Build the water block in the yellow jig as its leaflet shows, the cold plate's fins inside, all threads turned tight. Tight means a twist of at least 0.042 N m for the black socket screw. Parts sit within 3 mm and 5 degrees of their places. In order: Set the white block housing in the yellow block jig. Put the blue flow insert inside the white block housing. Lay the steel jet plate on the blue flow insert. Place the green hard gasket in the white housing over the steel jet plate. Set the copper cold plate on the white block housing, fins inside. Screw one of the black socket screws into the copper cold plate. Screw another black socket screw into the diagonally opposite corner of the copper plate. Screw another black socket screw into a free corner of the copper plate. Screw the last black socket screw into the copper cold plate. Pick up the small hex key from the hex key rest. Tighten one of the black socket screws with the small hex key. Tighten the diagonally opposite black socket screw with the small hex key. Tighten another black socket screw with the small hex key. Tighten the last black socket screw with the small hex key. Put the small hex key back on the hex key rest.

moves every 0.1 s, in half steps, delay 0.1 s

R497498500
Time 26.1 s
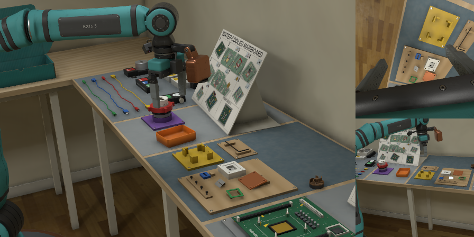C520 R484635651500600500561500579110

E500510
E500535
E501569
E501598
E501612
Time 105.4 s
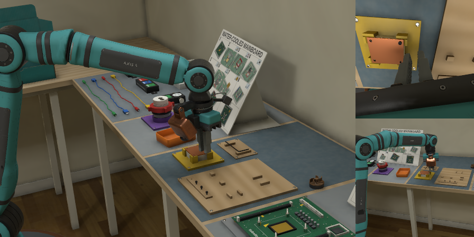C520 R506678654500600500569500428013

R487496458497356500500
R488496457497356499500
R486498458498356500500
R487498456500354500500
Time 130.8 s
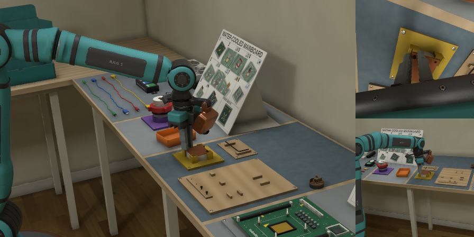C520 R493682672500600500543500590013

R498498501500350500500
R498498500500350500500
R498496500500352500500
R498496499500352500500
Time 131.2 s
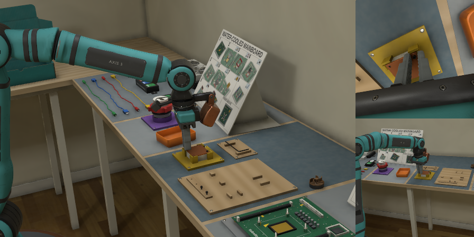C520 R493682672500600500465500594013

R498496499500352500500
R497498500502350501500
R497498500501350502500
R497498499500350500500
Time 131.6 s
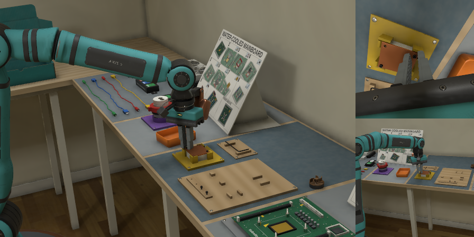C520 R493682672500600500408500540013

R497498499500350500500
R498496500500350500500
R498496500500350500500
R498498499500350500500
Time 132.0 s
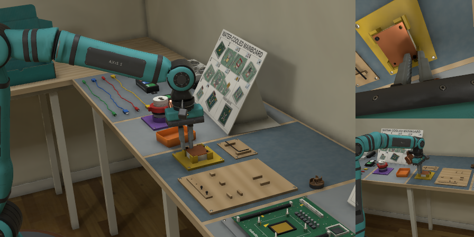C520 R493682672500600500408500461013

R498498499500358500500
R497498500500376500500
R497496500500402500500
R497496499500438500500
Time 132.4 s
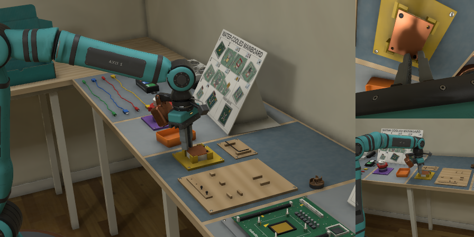C520 R493682672500600500452500412013

hold
hold
R498498500
hold
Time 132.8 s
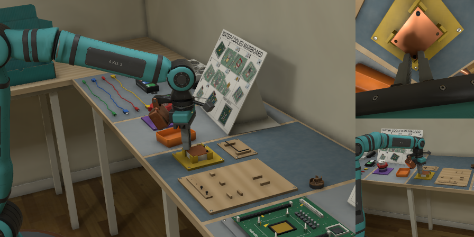C520 R493682672500600500477500403013

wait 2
R498498499500524500487
R498498499500552500500
R498498499500590500500
R498496501500620500500
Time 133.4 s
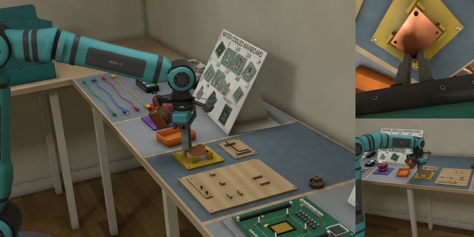C520 R493682672500600500464500407013

R498496501500638500500
R497496499500646500500
R497496500500648500500
R497496501500648500500
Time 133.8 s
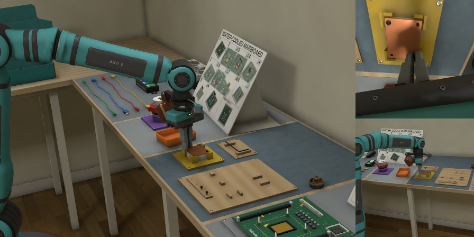C520 R493682672500600500416500445005

R497496501501650498500
R498496500500650498500
R496496500500650498500
R498496500500650500500
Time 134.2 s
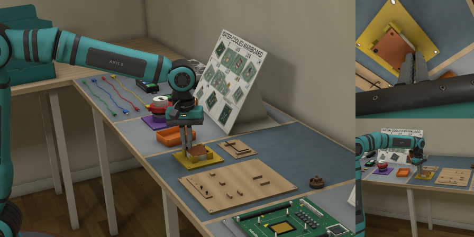C520 R493682672500600500403500522005

R497496499500650500500
R497496500500650500500
R497496500499648499500
R497496501498648499500
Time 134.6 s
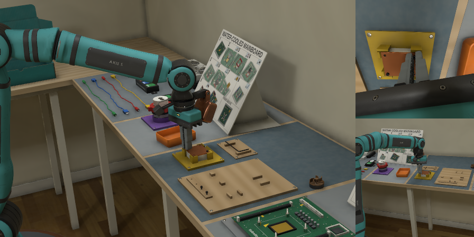C520 R493682672500600500449499586005

R498496499498648499500
R498496500500650500500
R498496500500650500500
R498496501500650500500
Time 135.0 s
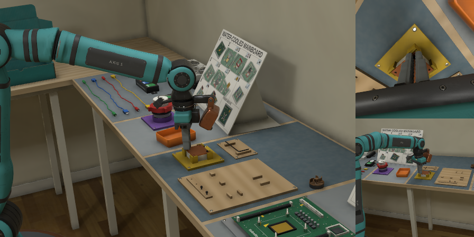C520 R493682672500600500526500597005

R497496499500650500500
R497496500500650500500
R497496500500650500500
R497496501500648500500
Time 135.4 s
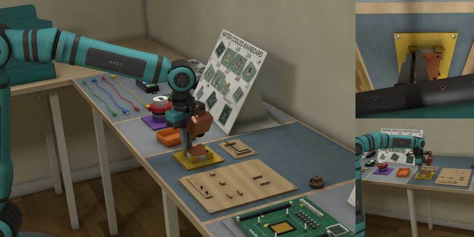C520 R493682672500600501588500548005

R498496499498648499500
R498496500498648500500
R498496498500650500500
R497496499500650500500
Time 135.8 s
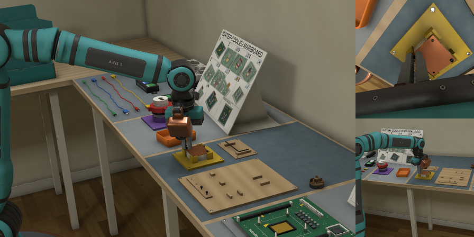C520 R493682672500600500592500461005

R497496499500638500500
R497496500500618500500
R497496500500568500500
R497496501500508500510
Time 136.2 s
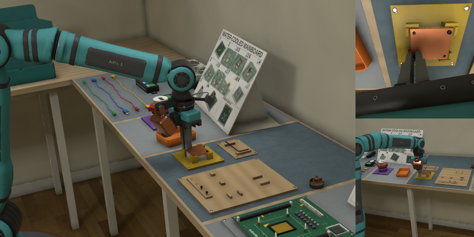C520 R493682672500600500543500410005

R497496501500446500508
R498496499500398500500
R498496499500370500500
R498498499500356500500
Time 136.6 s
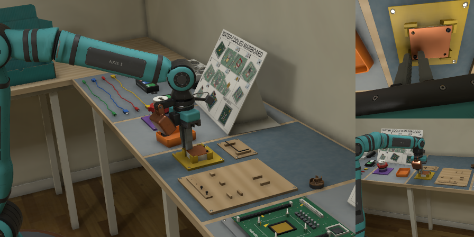C520 R493682672500600500564500423013

R497496500500352500500
R497498499500352500500
R497496499500352500500
R498496500500350500500
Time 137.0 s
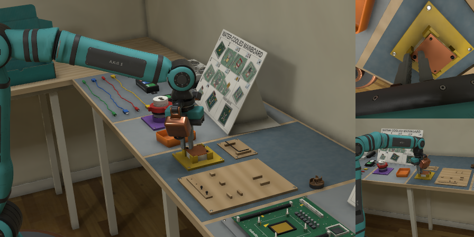C520 R493682672500600500598500482013

R498496500500350500500
R498498502500350500500
R496498500501350498500
R497498500501350498500
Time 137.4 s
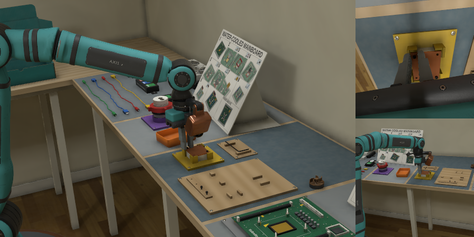C520 R493682672500600500581501558013

R496496498501350499500
R497496499500352500500
R497498499500352500500
R498498500500352500500
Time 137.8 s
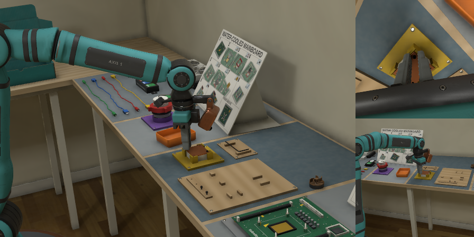C520 R493682672500600500514500599013

R498498500500350500500
R498496499500350500500
R498496499500350500500
R498496499500350500500
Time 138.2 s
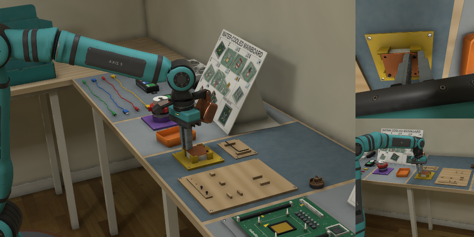C520 R493682672500600500439500579013

R497498500501350502500
R497498499501350502500
R497498499500352500500
R498496500500352500500
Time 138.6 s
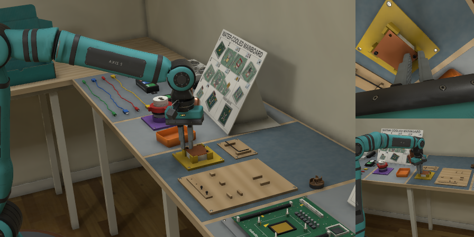C520 R493682672500600500401500510013

R498496500500352500500
R498496501500350500500
R498498499500356500500
R497498500500374500500
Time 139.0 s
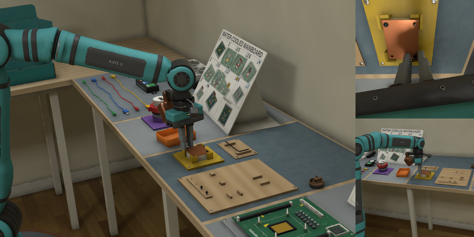C520 R493682672500600500430500428013

R497498500500402500500
R497498499500438500500
hold
hold
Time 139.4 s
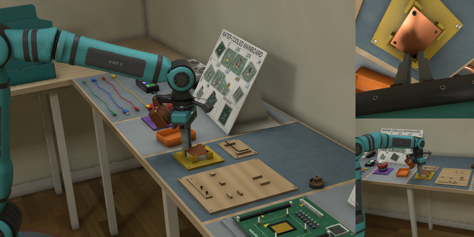C520 R493682672500600500473500404013

hold
R498496500
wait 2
R498498500500524500487
R498498500500552500500
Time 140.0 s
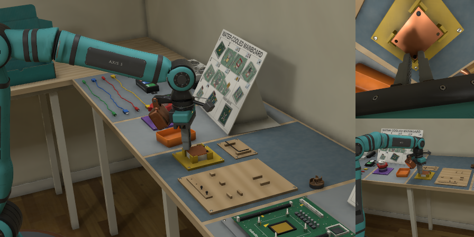C520 R493682672500600500477500403013

R498498499500592500500
R497498499500620500500
R497498499500638500500
R497498499500646500500
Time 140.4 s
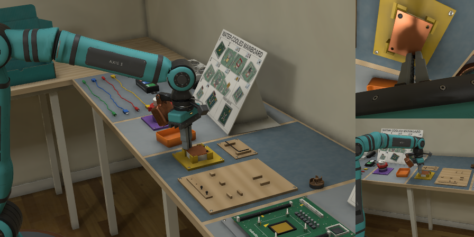C520 R493682672500600500429500430005

R497498500500648500500
R497498501500650500500
R498498499500650500500
R498498500500650500500
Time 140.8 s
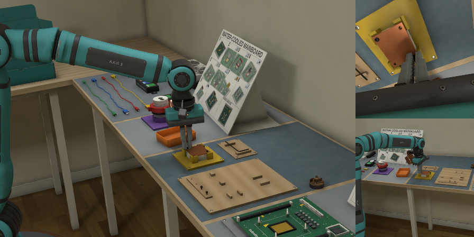C520 R493682672500600500400500503005

R498498500500648500500
R498498500500648498500
R497498499499648498500
R497498500499650498500
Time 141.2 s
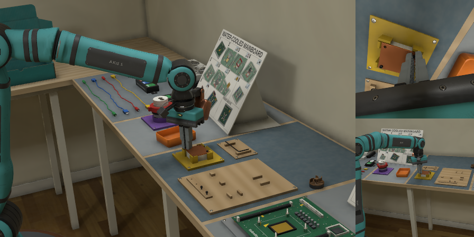C520 R493682672500600500432500574005

R497498500500650500500
R497498501500650500500
R498498499500650500500
R498498500500650500500
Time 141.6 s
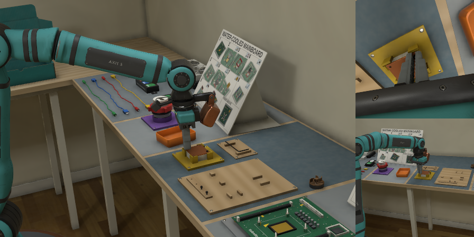C520 R493682672500600500496500600005

R498498500500650500500
R498498499498650501500
R497498499498650501500
R497498500498650501500
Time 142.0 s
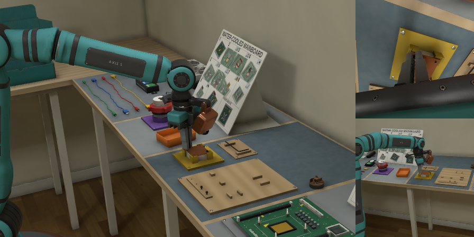C520 R493682672500600500569500572005

R497498500500650500500
R497498501500650500500
R496498499500650500500
R496498500500650500500
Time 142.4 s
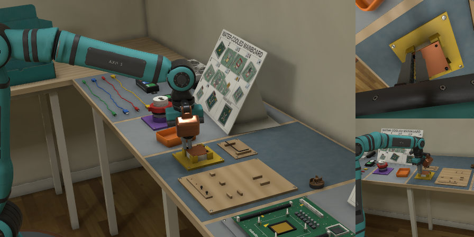C520 R493682672500600500600500500005

R498498498500650500500
R497498499500650500500
R497498499500638500500
R497498500500618500500
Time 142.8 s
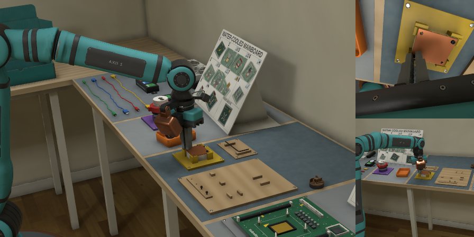C520 R493682672500600500569500428005

R497498500500584500500
R497498501500548500510
R498498499500520500508
hold
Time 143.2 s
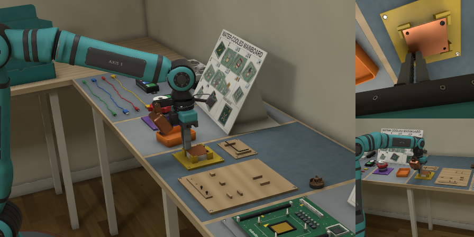C520 R493682672500600500530500405014

R498496499
hold
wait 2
R500482485
R501470469500496500500
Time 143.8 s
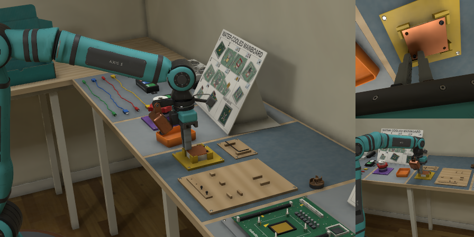C520 R493682671500600500530500404013

R504470453501478498500
R505480445500452500500
R505492442500418500500
R506496444500390500500
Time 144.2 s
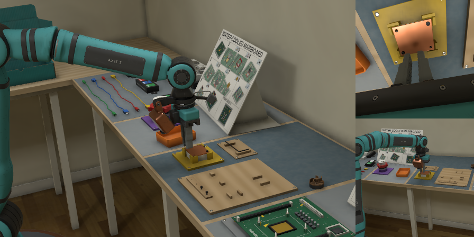C520 R494678664500600500548500412013

R506496444500372500500
R505496444501364498500
R505496444499362499500
R506498445499362498500
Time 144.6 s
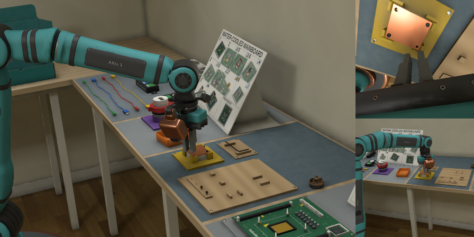C520 R495678655500600501593501464013

R504498445499362498500
R504498446500360500500
R504498446500360500500
R505498444500360500500
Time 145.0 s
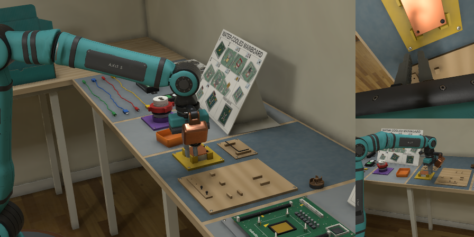C520 R496678647500600500593500537013

R505498444501360498500
R505496444499360497500
R507496443500358497500
R506496444499356498500
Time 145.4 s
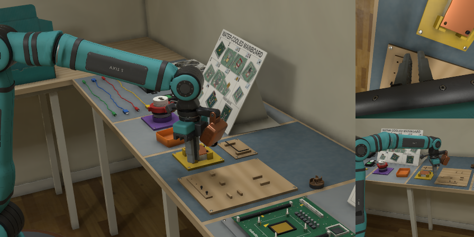C520 R497678638500600500542500591013

R506496442500354500500
R506498441500354500500
R505498442500354500500
R505498442500354500500
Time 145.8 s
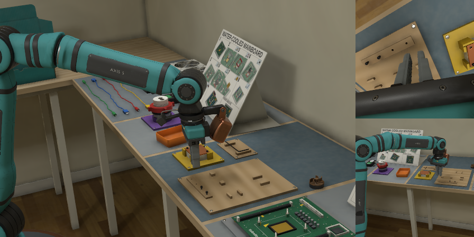C520 R499678629500600500466500594013

R506498443500354500500
R505496442500354500500
R506498443500354500500
R504498445499354498500
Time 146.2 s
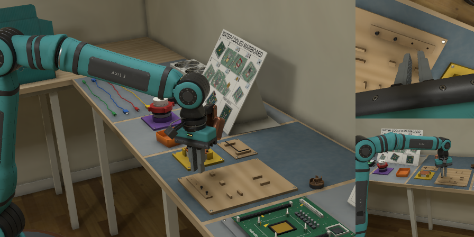C520 R500678621500600500414500551013

R503502450499354498500
R502504458500352500500
R501510470500352500500
R501514480500360500500
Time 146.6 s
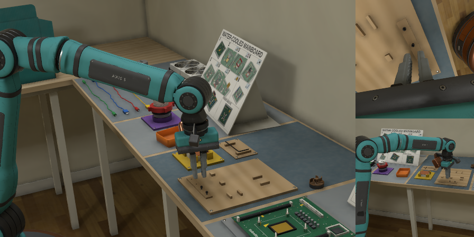C520 R501679614500600500403500475013

R501518485500380500500
R500516488500410500500
hold
R499504496500476500500
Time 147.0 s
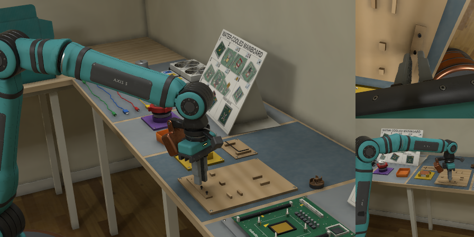C520 R501682611500600500437500423013

hold
R497498500
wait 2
R497504500
R498510501
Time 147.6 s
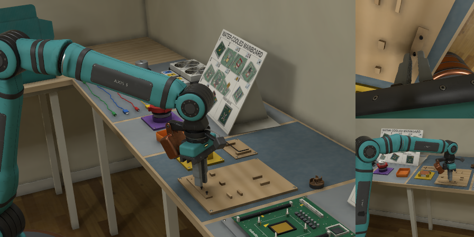C520 R501682611500600500442500419013

R498514501
R498512501
R497508500
hold
